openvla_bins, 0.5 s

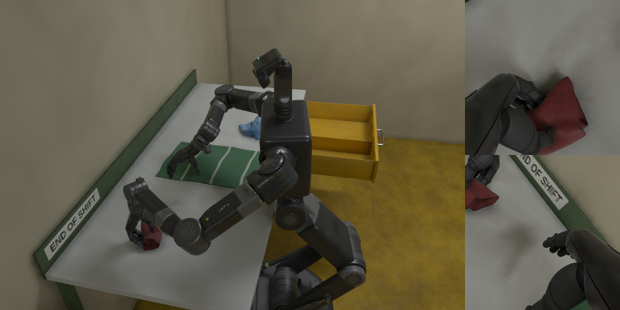R -202 82 1691, -4 84 54, -98 6 -17, 96, tips 15 -12 123, 21 106 124, 4 106 125, -12 106 122, -28 104 102. L -325 301 1548, 53 68 51, 84 -48 -24, 32, tips 16 -29 123, 21 -73 125, 4 -78 125, -12 -75 121, -28 -77 109. Base. Camera 1932, -5 -83 -56

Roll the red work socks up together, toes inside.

128 128 128 128 128 128 255 128 128 128 128 128 128 128 128 128 128 128 128 128 128 128 103 132 126 123 95 178 70 128 135 131 128 127 129 128 130 129 128 134 128 128 134 128 128 128 128
